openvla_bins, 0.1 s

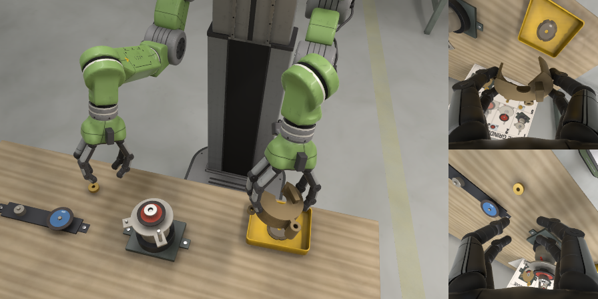R -283 51 902, -15 85 51, 85 -16 51, 44, tips 19 -30 146, 18 30 146, -18 31 146, -18 -30 146. L 109 102 766, -13 85 50, 96 -1 26, 80, tips 19 49 146, 18 -47 147, -18 -47 146, -18 49 147. Base. Camera 859, 3 -62 -78

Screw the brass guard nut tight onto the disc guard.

120 126 137 134 103 116 88 128 128 128 128 128 128 128 128 128 128 128 128 107 126 128 128 126 130 132 128 128 128 128 128 128 128 128 128 128 128 128 128 128 128
